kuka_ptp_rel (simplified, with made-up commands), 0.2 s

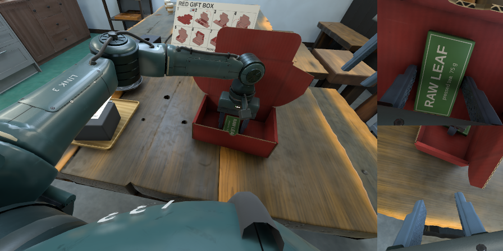R joints 104 44 -75 81 -71 105 -80, 501 -216 250, 1 27 -96, 83 54 16, 40. L joints 93 10 -101 76 96 -81 64, 498 0 15, -1 0 -100, 2 100 0, 62. Torso joints 242. Base. Head 18 47. Camera 105 25 409, 65 21 -73, 31 -95 0

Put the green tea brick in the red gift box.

R: PTP_REL {A1 0.00, A2 0.05, A3 0.01, A4 0.08, A5 0.01, A6 -0.02, A7 0.03}
L: PTP_REL {A1 1.16, A2 0.19, A3 0.90, A4 0.26, A5 0.79, A6 -1.35, A7 0.01}
